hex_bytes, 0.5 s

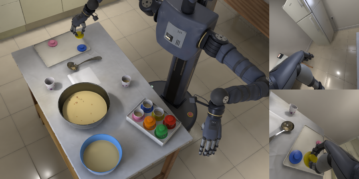R -254 1420 1485, 0 100 0, -91 0 -41, 22, tips 15 28 124, 24 65 125, 6 66 125, -10 41 58, -22 41 53. L 387 1186 612, 0 100 0, 17 0 99, 96, tips 15 12 123, 21 -106 124, 4 -106 125, -13 -107 122, -28 -104 102. Base. Camera 1522, 6 80 59, 100 -8 0

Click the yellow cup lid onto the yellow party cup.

D676E566A7FA8025CDECC800800800800800800800800800800800800800800800800800800800800800000800800800800800800800800800800800800800800800800800800
